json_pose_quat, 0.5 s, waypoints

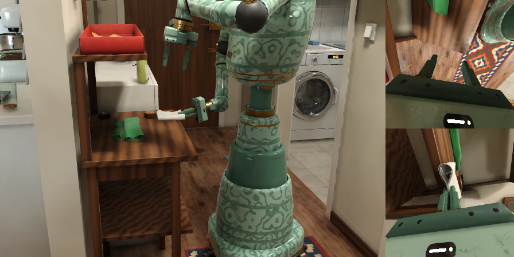R 318 -185 788, 97 18 -18, 18 1 98, 4. L 405 221 1092, 21 0 -98, -98 0 -21, 59. Base. Camera 609 1613 1324, -18 -93 -31, -98 19 0
{"right": {"position": [0.318, -0.185, 0.788], "rotation": [0.406, 0.497, 0.584, 0.496], "gripper": 0.004}, "left": {"position": [0.405, 0.221, 1.092], "rotation": [0.075, -0.702, 0.704, -0.077], "gripper": 0.059}, "base": [0.000, 0.000, 0.000]}

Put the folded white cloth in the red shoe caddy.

{"right": {"position": [0.318, -0.186, 0.805], "rotation": [0.396, 0.505, 0.593, 0.487], "gripper": 0.000}}
